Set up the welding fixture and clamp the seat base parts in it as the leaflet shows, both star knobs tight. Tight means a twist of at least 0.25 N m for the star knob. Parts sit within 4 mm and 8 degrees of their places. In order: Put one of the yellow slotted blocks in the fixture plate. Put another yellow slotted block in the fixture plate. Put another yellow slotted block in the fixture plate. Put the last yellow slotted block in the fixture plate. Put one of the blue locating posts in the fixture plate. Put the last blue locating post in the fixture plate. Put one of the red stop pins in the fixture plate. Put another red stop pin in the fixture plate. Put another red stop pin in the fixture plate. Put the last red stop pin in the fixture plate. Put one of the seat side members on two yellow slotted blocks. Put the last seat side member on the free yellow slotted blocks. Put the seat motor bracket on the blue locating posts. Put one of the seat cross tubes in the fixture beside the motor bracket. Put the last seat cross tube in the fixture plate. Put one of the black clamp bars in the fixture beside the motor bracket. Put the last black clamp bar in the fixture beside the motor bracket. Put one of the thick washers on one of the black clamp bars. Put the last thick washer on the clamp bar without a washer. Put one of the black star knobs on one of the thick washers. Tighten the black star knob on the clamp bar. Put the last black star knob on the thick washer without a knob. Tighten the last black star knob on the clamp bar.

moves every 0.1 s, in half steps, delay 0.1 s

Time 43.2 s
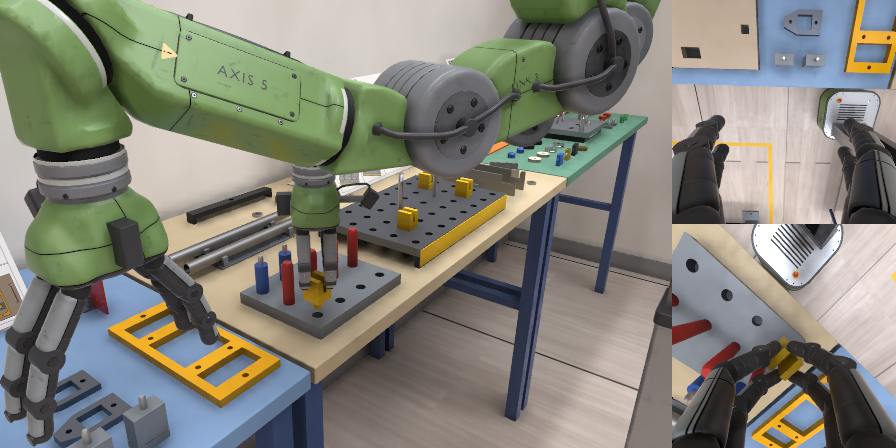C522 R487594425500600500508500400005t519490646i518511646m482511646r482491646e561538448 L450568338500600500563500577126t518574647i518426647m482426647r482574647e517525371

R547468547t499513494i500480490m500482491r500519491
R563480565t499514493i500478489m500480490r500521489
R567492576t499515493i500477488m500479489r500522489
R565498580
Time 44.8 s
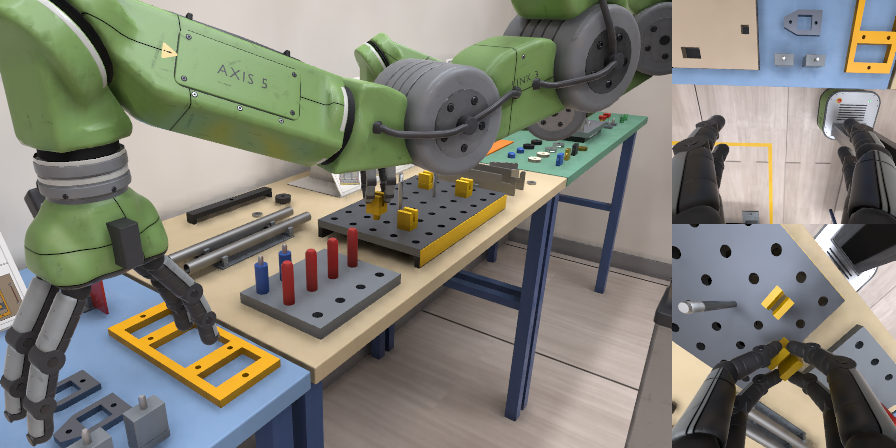C522 R514587498500600499509499400004t519491646i518511646m482510646r482491646e586541470 L450568338500600500563500577126t518574647i518426647m482426647r482574647e517525371

R490500581
R494508558
R497518531
R501520513
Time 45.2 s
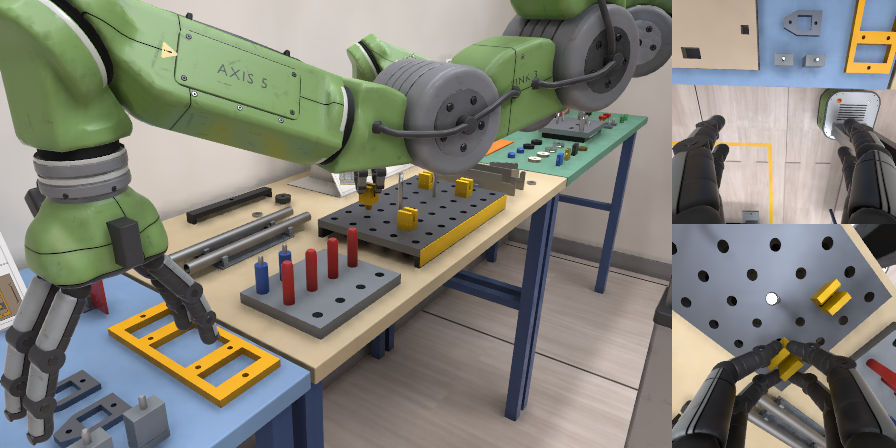C522 R512589513500600499509499400004t519491646i518511646m482510646r482491646e579539477 L450568338500600500563500577126t518574647i518426647m482426647r482574647e517525371

R503514503
R503506499t499510496i501484493m501486494r501515493
R503502499i501484493m501486494r501515493
Ri501484493m501486494r501515493
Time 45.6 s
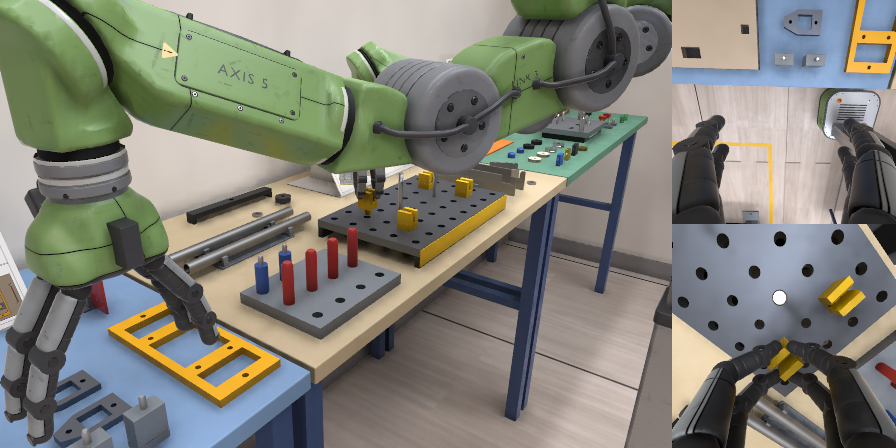C522 R512592514500600500509500400004t519491646i518511646m482510646r482491646e579540478 L450568338500600500563500577126t518574647i518426647m482426647r482574647e517525371

Ri501484492m501486493r501515493
Ri501484492m501486493r501515493
R502502501i501484492m501486493r501515493
R502508501501500498500i501484493m501486494r501515493
R502514501
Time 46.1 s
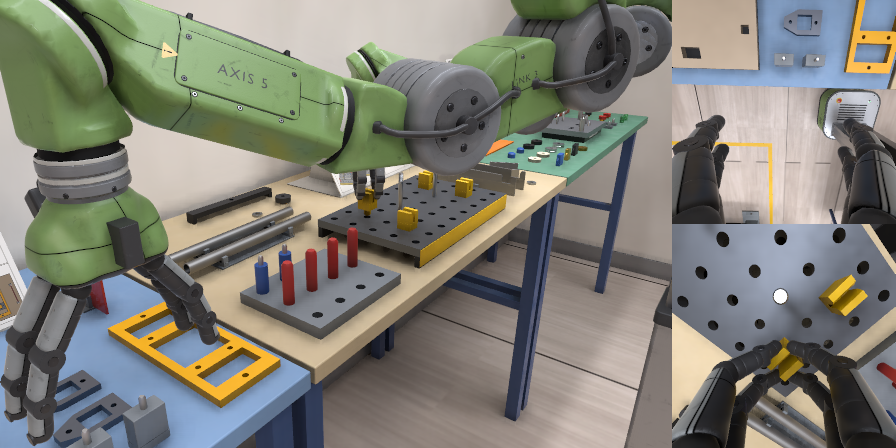C522 R512592514500600500509500400004t519491646i518511646m482510646r482491646e579540478 L450568338500600500563500577126t518574647i518426647m482426647r482574647e517525371

R502516501
R502518501i501484493m501485494r501515493
R502516501i501483492m501485493r501515493
R504512502i501483492m501485493r501515493
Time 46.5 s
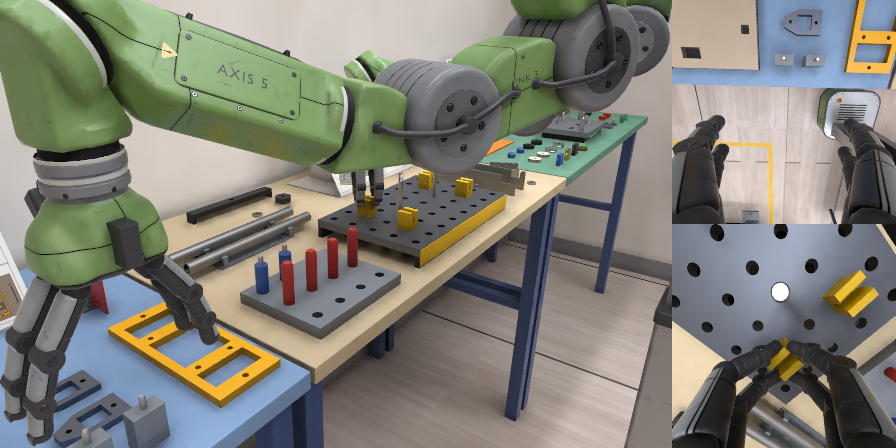C522 R511596515501600500509500400004t519491646i518511646m482511646r482491646e578541478 L450568338500600500563500577126t518574647i518426647m482426647r482574647e517525371

Ri501483492m501485493r501515493
R503502499t499511495i501482492m501484493r501516493
Rt499510495i501483492m501486494r501515493
Rt498511495i501482492m501485493r501516492
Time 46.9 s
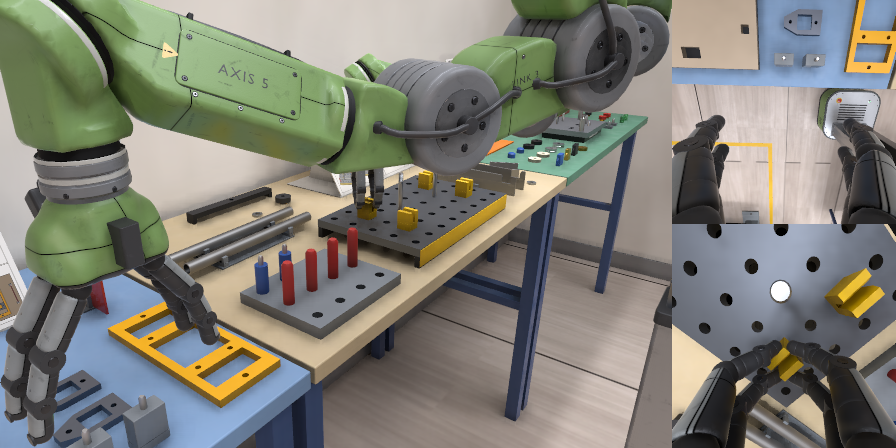C522 R511597515501600501509500400004t519491646i518511646m482510646r482491646e578542478 L450568338500600500563500577126t518574647i518426647m482426647r482574647e517525371

Rt499506498i501491497m501492497r501508497
Rt500500501i500499500m500499500r500501500
Rt500499500i500501500m500501500r500499500
Rt500498500i500501500m500502500r500499500
R504502502t500498499i500502499r500498499
Rt500497500i500503500m500503500r500497500
Rt499490500i500509500m500510500r500490500
Rt499490500i500512500m500513500r500488500
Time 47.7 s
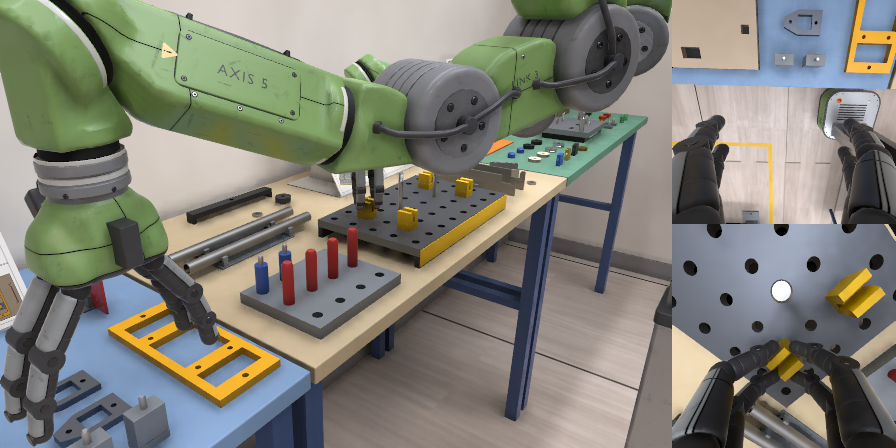C522 R511597515501600500509500400011t519488646i518514646m482513646r482488646e578542478 L450568338500600500563500577126t518574647i518426647m482426647r482574647e517525371

R503498499i500509500m500509500r500492500
Ri500502500m500502500
hold
hold
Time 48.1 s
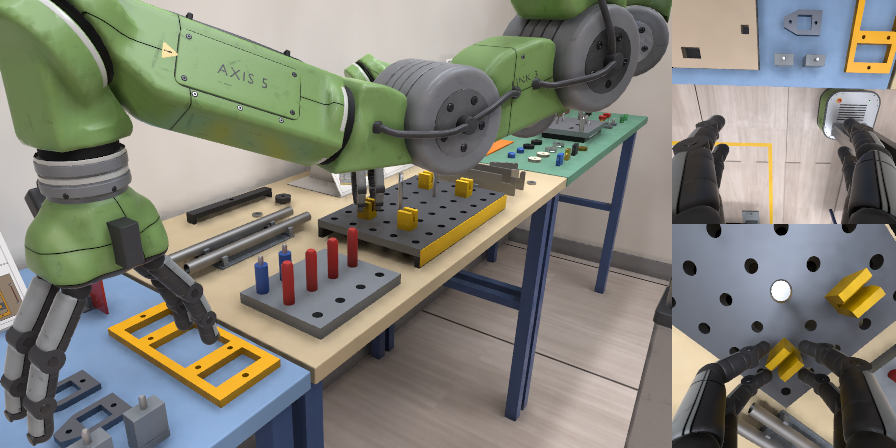C522 R511597515501600500509500400029t518478646i518523646m482523646r482478646e578542478 L450568338500600500563500577126t518574647i518426647m482426647r482574647e517525371

R502488501
R502470501
R494460493500504500500
R480458482500514500500
R459466464500530500500
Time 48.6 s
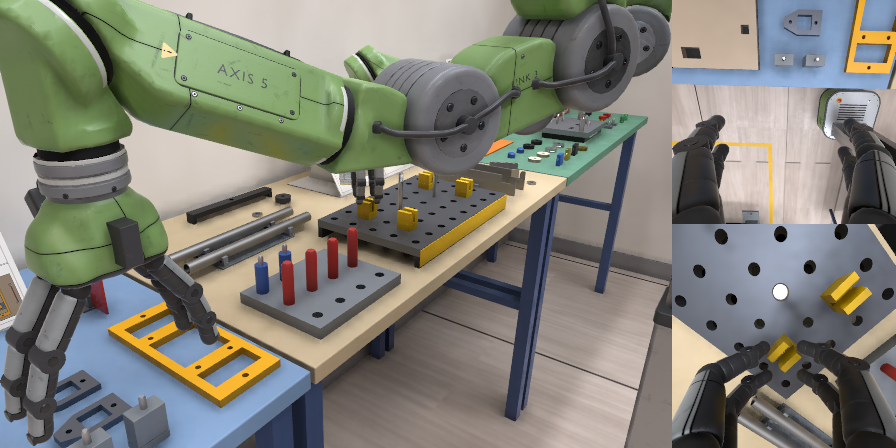C522 R511592514501600501508500400029t518478646i518522646m482522646r482478646e578540478 L450568338500600500563500577126t518574647i518426647m482426647r482574647e517525371

R440482447500544500500
R430494436500552500500
R431496430499554502500
R434496427499554502500
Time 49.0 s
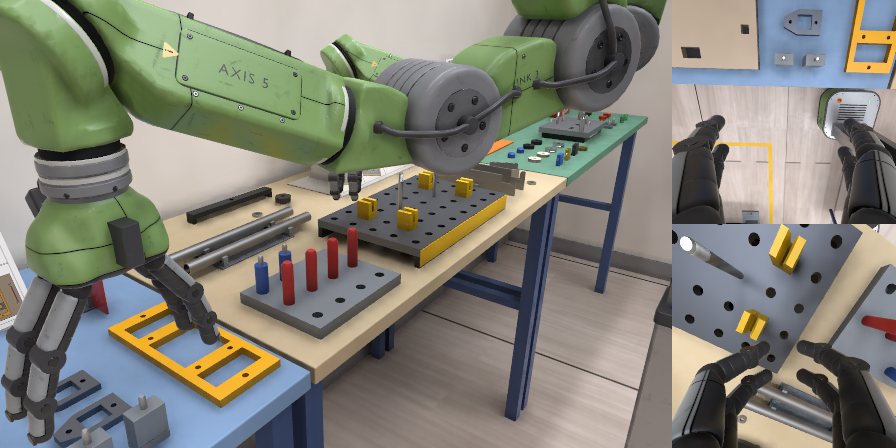C522 R498588503501600501478501402029t518478646i518522646m482522646r482478646e569538476 L450568338500600500563500577126t518574647i518426647m482426647r482574647e517525371

R440496423499554502500
R444496420498556504500
R448496415498556504500
R452496415501554503500
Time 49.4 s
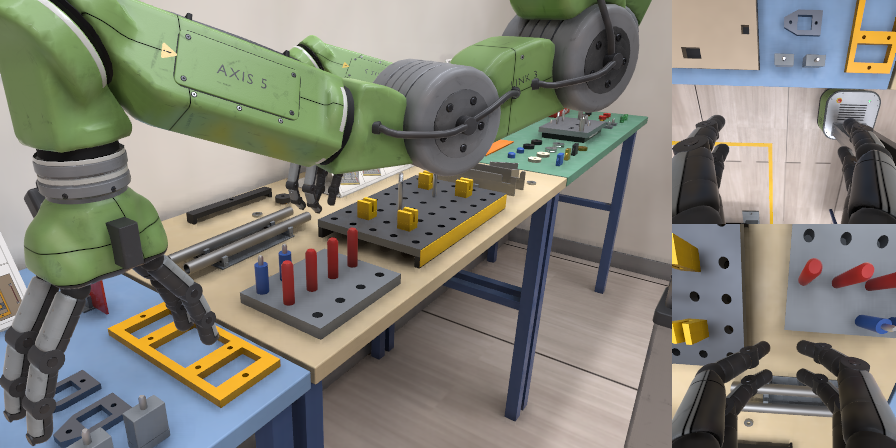C522 R484587486501600500440501420029t518478646i518522646m482522646r482478646e559535471 L450568338500600500563500577126t518574647i518426647m482426647r482574647e517525371

R458496413501554503500
R463496416499550502500
R472498426498544504500
R482506446498532504500
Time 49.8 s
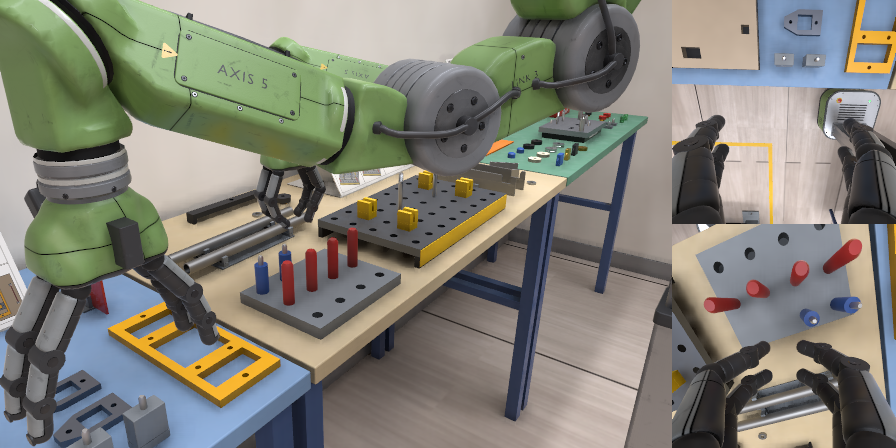C522 R474587467501600501413501450029t518478646i518522646m482522646r482478646e551532464 L450568338500600500563500577126t518574647i518426647m482426647r482574647e517525371

R493518473499518502500
R498520490
R503514499
R504506500
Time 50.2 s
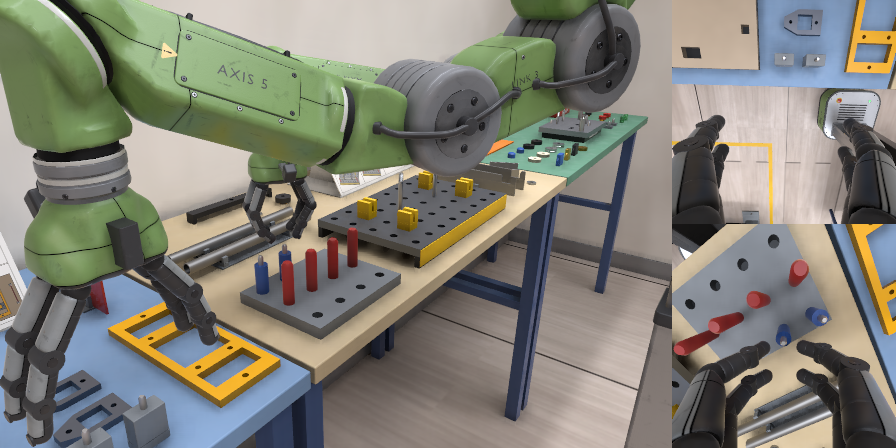C522 R471590459500600501406501465029t518478646i518522646m482522646r482478646e548531460 L450568338500600500563500577126t518574647i518426647m482426647r482574647e517525371

hold
hold
hold
R501510503
R501522503
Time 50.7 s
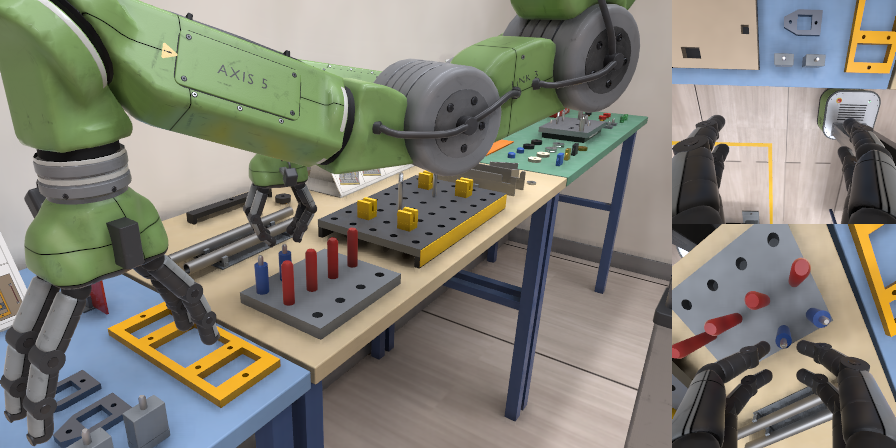C522 R471591459500600500407500464029t518478646i518522646m482522646r482478646e549531460 L450568338500600500563500577126t518574647i518426647m482426647r482574647e517525371

R503528503
R504526502
R504526500
R503522499
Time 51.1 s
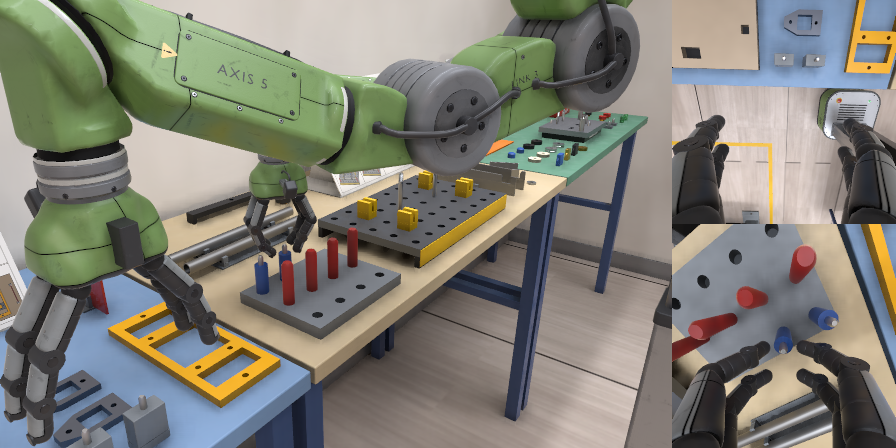C522 R471597459500600500407500464029t518478646i518522646m482522646r482478646e548531461 L450568338500600500563500577126t518574647i518426647m482426647r482574647e517525371

hold
hold
R504500500
hold
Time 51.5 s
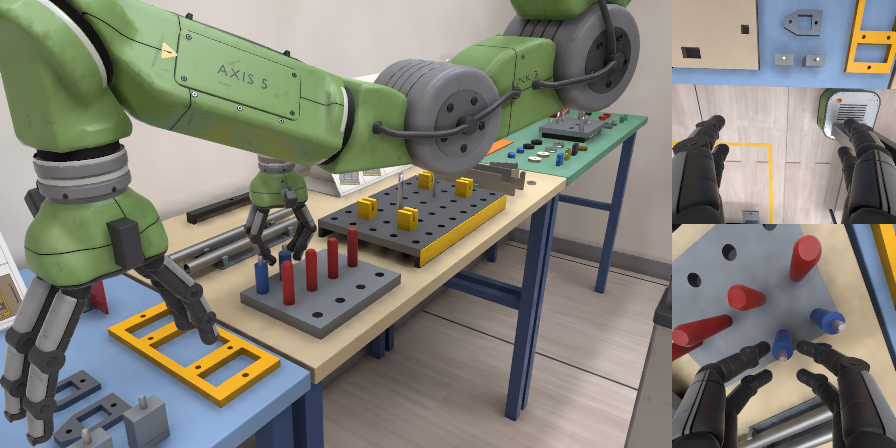C522 R471600459500600500407500464029t518478646i518522646m482522646r482478646e548532461 L450568338500600500563500577126t518574647i518426647m482426647r482574647e517525371

Rt500503500i500498500m500499500r500502500
Rt500505500i500496500m500496500r500504500
Ri500496500
Rt500505500i500496500r500504500
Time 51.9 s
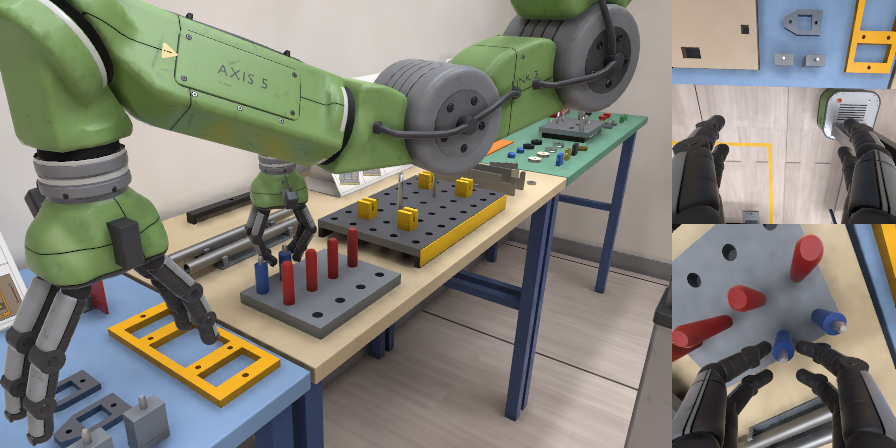C522 R471600459500600500407500464026t518479646i518521646m482522646r482479646e548532461 L450568338500600500563500577126t518574647i518426647m482426647r482574647e517525371

Rt500502500i500496500m500496500r500504500
Rt500499500i500496500
Rt500499500i500501500m500497501r500503501
Rt500504499i500497499m500499500r500501500
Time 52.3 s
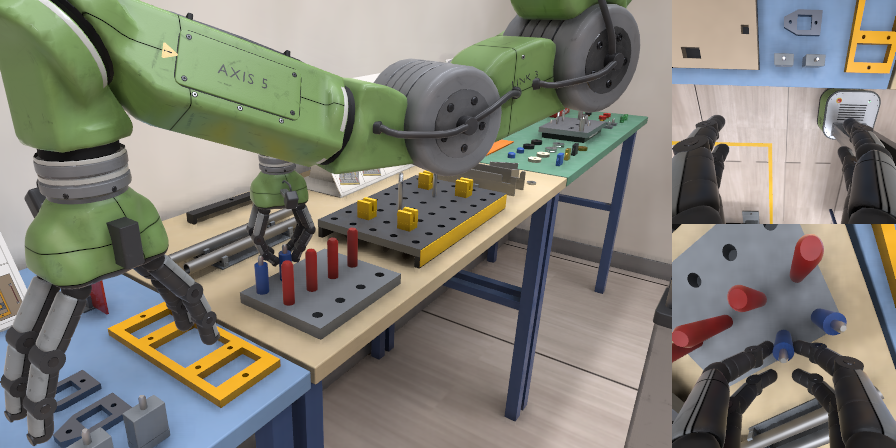C522 R471600459500600500407500464020t518481647i518517647m482516646r482484646e548532461 L450568338500600500563500577126t518574647i518426647m482426647r482574647e517525371

Rt500508498i500492497m500495498r500506498
Rt500511496i500487495m500490495r500510495
Ri500486495m500490496r500510496
R502494501t500510496i500485495m500492497r500508497
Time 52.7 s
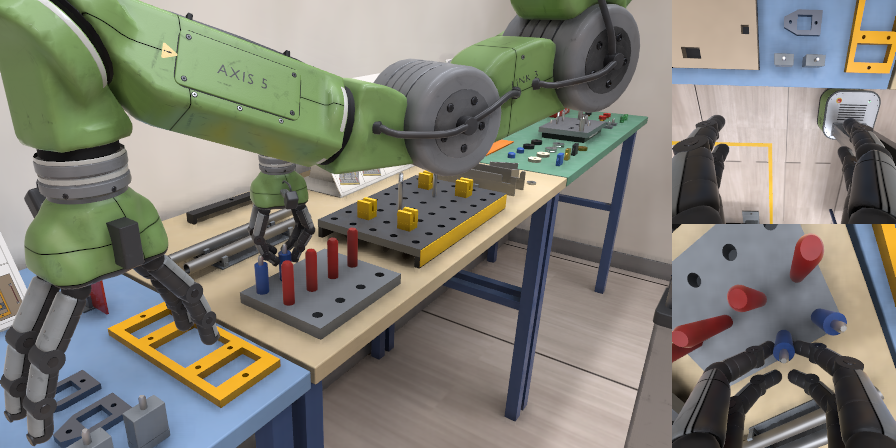C522 R471600459500600500407500464017t518484646i518517646m482510643r482492644e548532461 L450568338500600500563500577126t518574647i518426647m482426647r482574647e517525371

R502484501m500496499r500504499
R502472501
R504464502
R505462504
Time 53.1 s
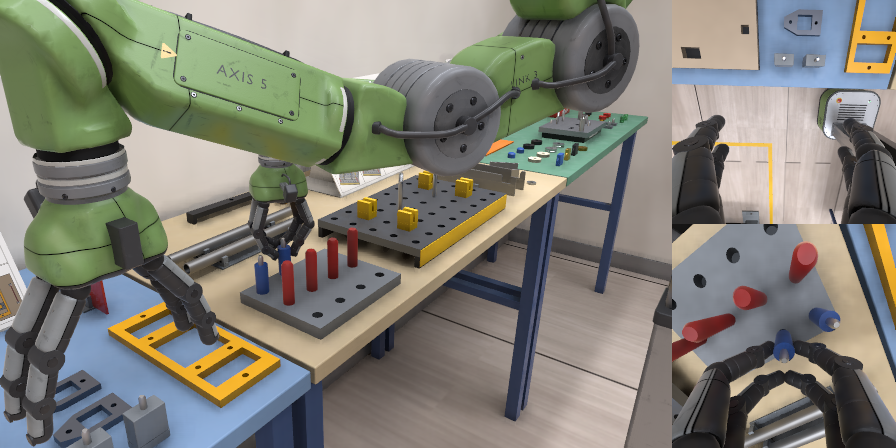C522 R470596459500600500407500464017t518484646i518517647m482507643r482494643e548532461 L450568338500600500563500577126t518574647i518426647m482426647r482574647e517525371

R510466526
R516470553
R523480580
R526488599
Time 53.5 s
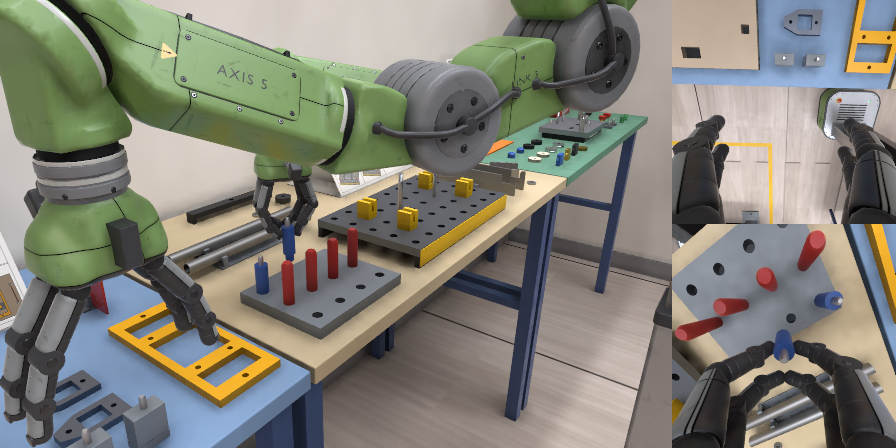C522 R473590467499600500407499464017t518484646i518517647m482507643r482494643e550532463 L450568338500600500563500577126t518574647i518426647m482426647r482574647e517525371

R530492605
R532492604
R538492602
R544494598
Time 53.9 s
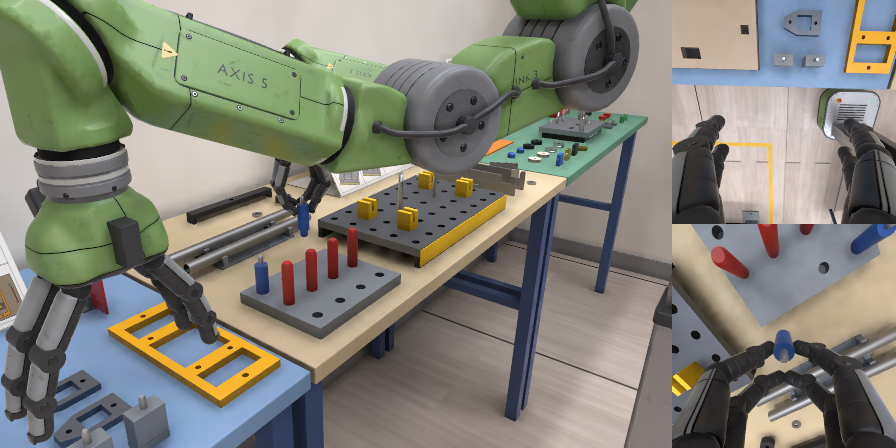C522 R478588491499600500407499464017t518484646i518517647m482507643r482494643e554534473 L450568338500600500563500577126t518574647i518426647m482426647r482574647e517525371

R552492595
R558492592
R563492590
R569494586
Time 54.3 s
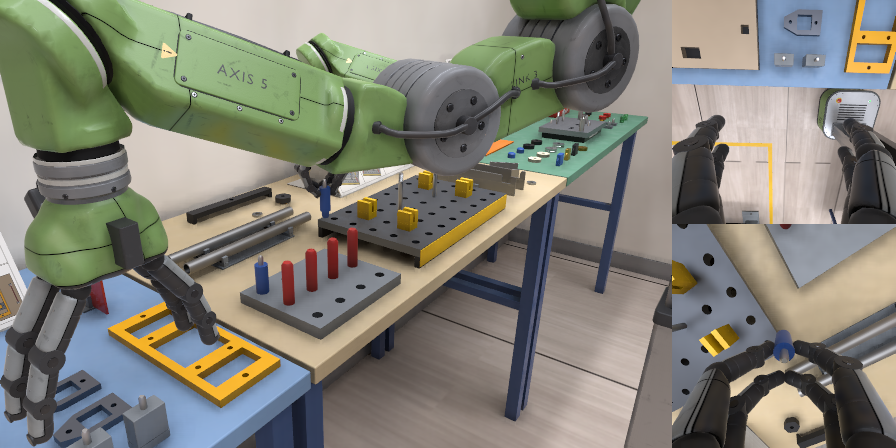C522 R490587512499600500407499464017t518484646i518517647m482507643r482494643e560535481 L450568338500600500563500577126t518574647i518426647m482426647r482574647e517525371

R575494577
R580492575
R585492569
R590494564
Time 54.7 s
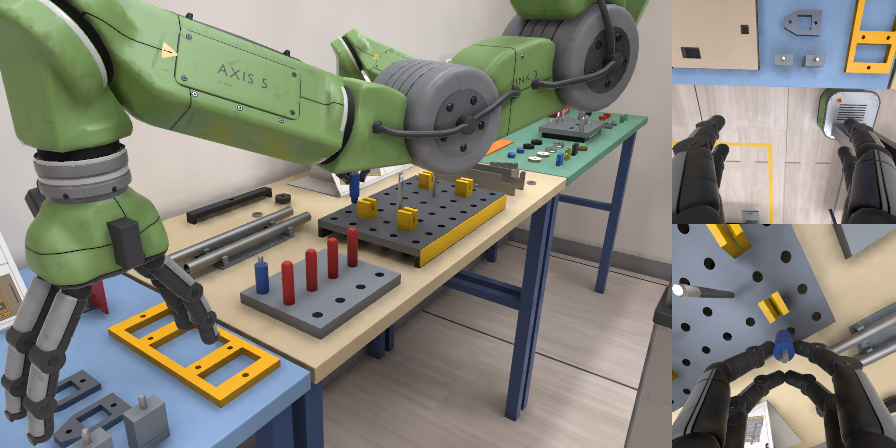C522 R506586529499600500407499464017t518484646i518517647m482507643r482494643e568538487 L450568338500600500563500577126t518574647i518426647m482426647r482574647e517525371

R592494559
R591494556
R584496548
R571498543
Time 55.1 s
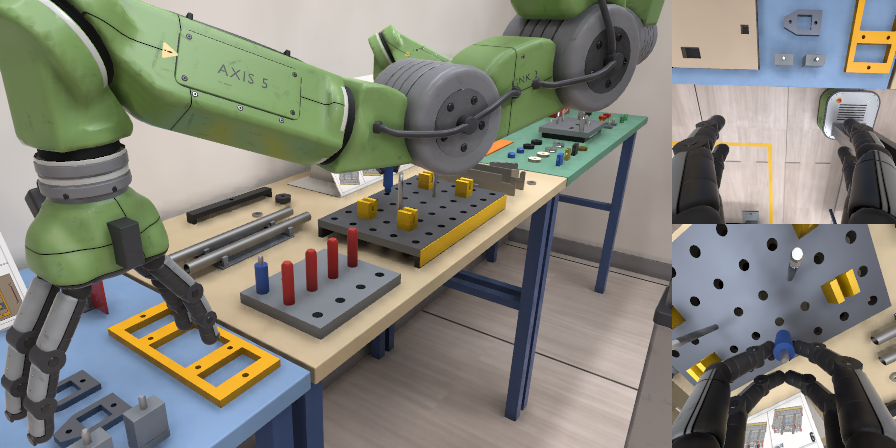C522 R525585542499600500407499464017t518484646i518517647m482507643r482494643e579540489 L450568338500600500563500577126t518574647i518426647m482426647r482574647e517525371

R547510528
R525522513
R511520505
R504510502
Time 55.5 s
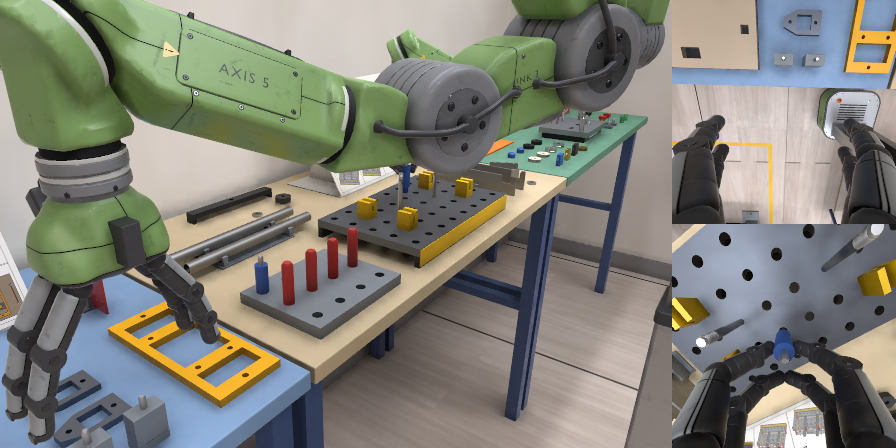C522 R534588548499600500407500464017t518484646i518517647m482507643r482494643e583541490 L450568338500600500563500577126t518574647i518426647m482426647r482574647e517525371

R503504499
hold
hold
R503504497499500502500
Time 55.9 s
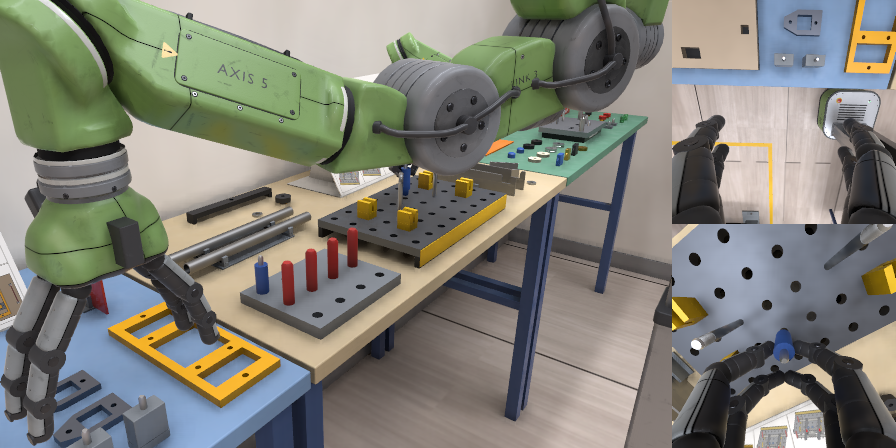C522 R534589548500600500407500464017t518484646i518517647m482507643r482494643e583542490 L450568338500600500563500577126t518574647i518426647m482426647r482574647e517525371

R503510497501500503500
R503514497501500503500
R503516499
R503518499
